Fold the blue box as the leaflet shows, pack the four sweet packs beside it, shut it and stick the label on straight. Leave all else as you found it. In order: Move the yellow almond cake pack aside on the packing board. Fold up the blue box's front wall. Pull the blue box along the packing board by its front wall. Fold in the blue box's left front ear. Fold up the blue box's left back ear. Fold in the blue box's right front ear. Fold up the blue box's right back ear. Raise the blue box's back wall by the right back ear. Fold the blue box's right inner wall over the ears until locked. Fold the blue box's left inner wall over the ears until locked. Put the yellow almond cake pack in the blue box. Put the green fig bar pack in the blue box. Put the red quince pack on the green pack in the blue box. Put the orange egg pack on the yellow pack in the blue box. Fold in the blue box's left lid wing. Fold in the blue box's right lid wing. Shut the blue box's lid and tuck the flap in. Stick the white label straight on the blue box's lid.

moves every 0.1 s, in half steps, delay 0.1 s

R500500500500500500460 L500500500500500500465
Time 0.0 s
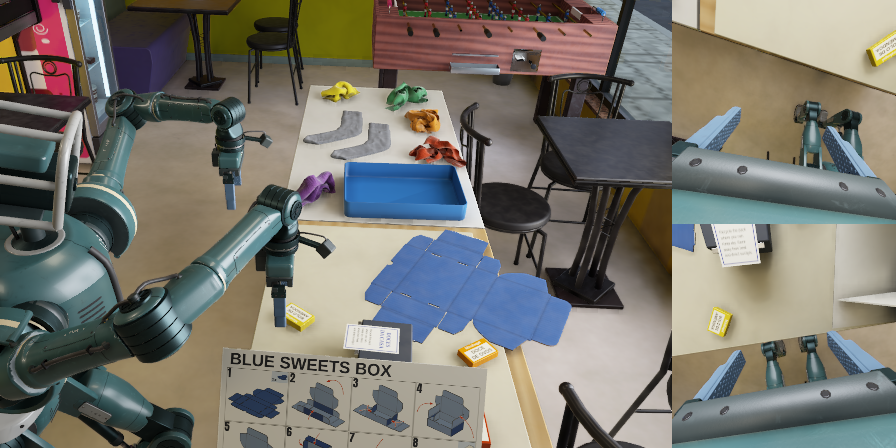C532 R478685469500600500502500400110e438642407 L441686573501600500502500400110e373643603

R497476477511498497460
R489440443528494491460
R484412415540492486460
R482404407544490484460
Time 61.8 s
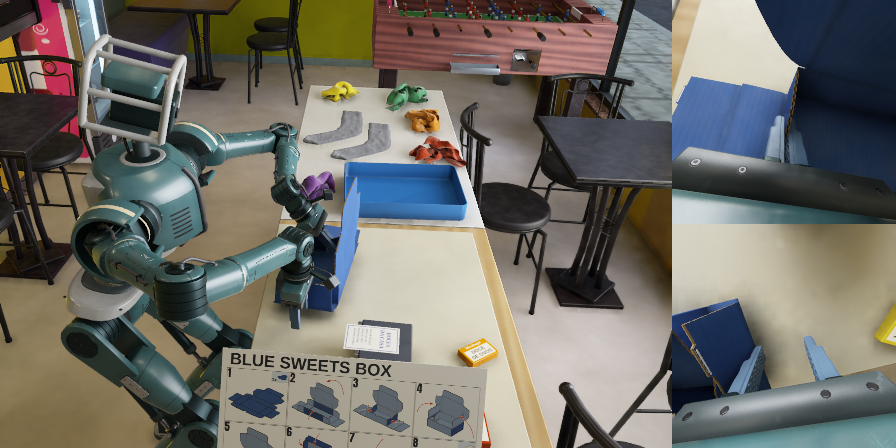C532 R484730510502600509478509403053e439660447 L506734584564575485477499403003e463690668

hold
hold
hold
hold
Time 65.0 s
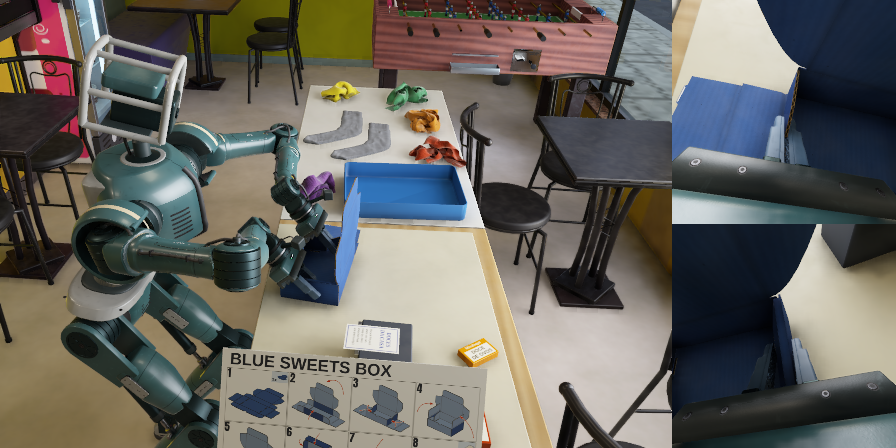C532 R495731534570570488479503402022e458664472 L506734584564575485478500402002e464690667

hold
hold
hold
hold
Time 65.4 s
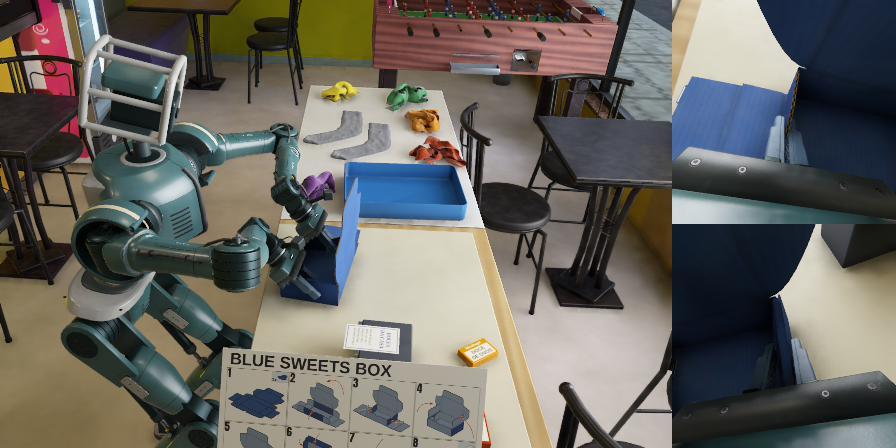C532 R495731534570570488479504402021e458664471 L506734584564575485478500403002e464690667

hold
hold
hold
hold
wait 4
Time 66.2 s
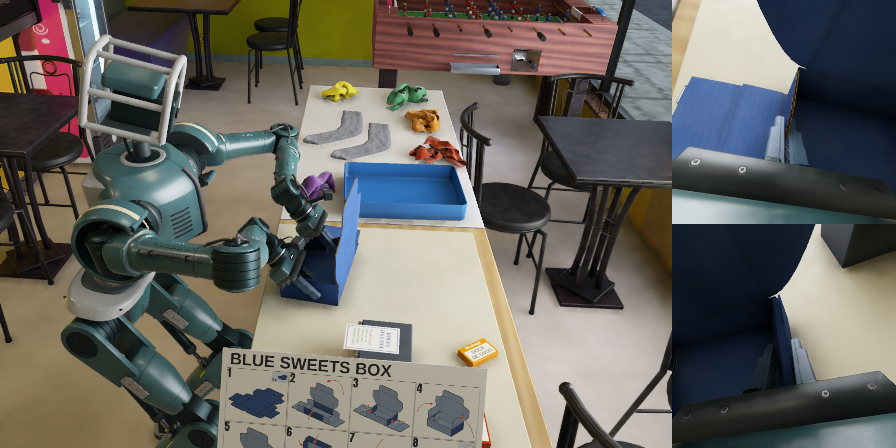C532 R495731534570570488479504402021e458664471 L506734584564575485478500403002e464690667

hold
hold
hold
hold
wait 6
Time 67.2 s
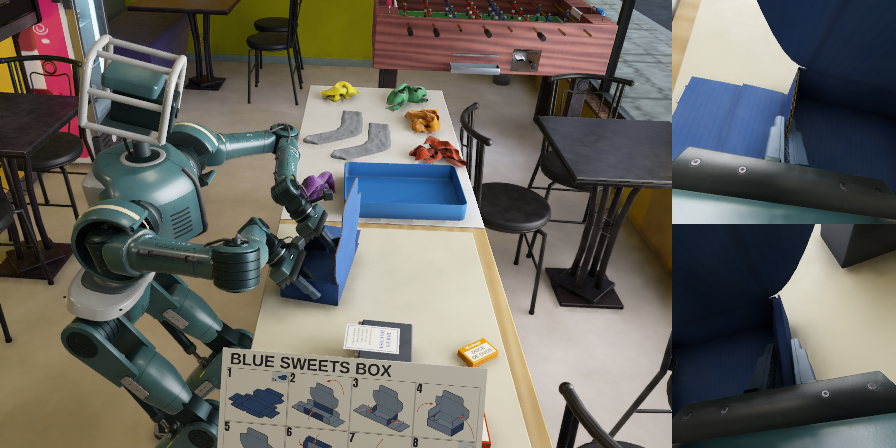C532 R495731534570570488479504402020e458664471 L506734584564575485478500403002e464690667

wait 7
R501506487
hold
hold
hold
R501508487492502502509 L503524499502500501520
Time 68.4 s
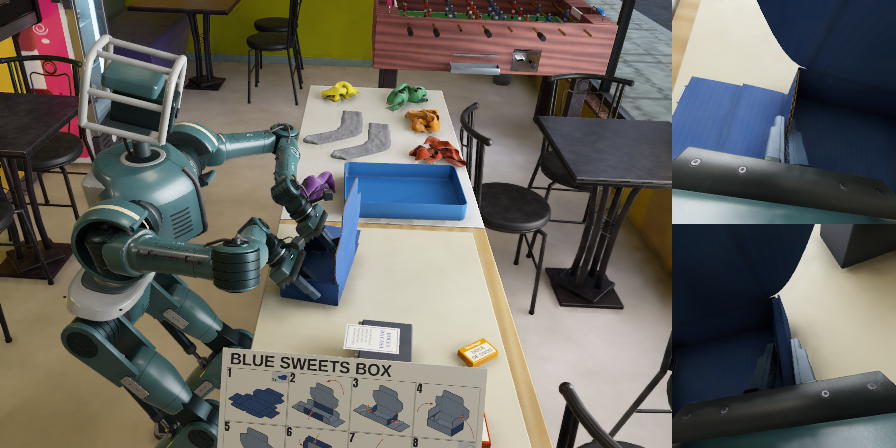C532 R495731534570570488479504402020e458664471 L506734584564575485478500403002e464690667

R502510485 L499518502
R502508485 L495510501
R502510485494502503509 L486494504500500500500
R504524484 L471458506501500510500e500466504
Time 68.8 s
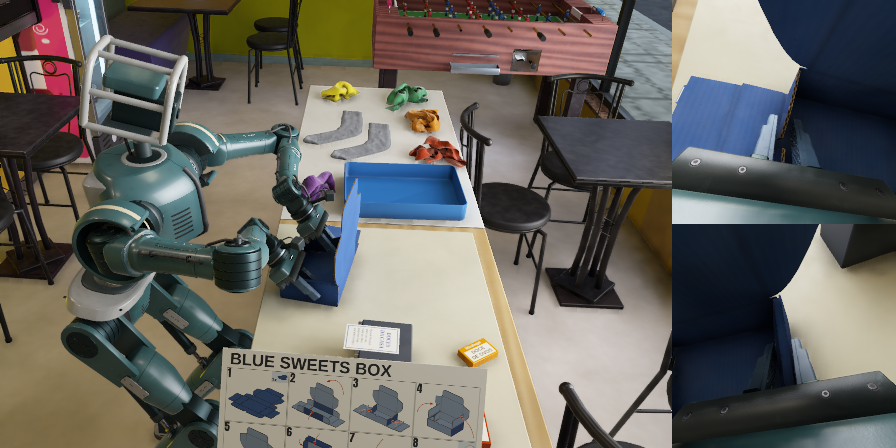C532 R495731533570570487480503402021e458664471 L506735584563576486478500403023e464690667

R505540482 L463422513504500521500
R505542482 L468412528508500530500
L485434547510500538497
L518468570510500543500
